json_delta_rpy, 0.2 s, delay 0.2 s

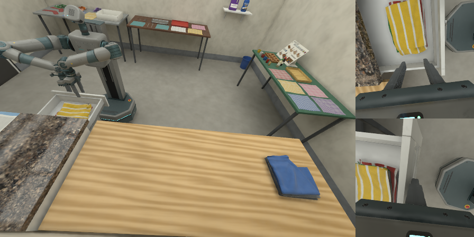R 453 -117 778, 22 2 -98, -97 -5 -22, 0. L 580 122 942, 8 0 -100, -99 -6 -8, 56. Base. Camera 1371 934 1752, -63 3 -77, -9 99 11

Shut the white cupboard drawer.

{"right": {"position": {"x": 18.0, "y": 0.9, "z": -0.6}, "rotation": {"roll": 0.0, "pitch": -2.2, "yaw": -0.1}, "grip": 0.02}}
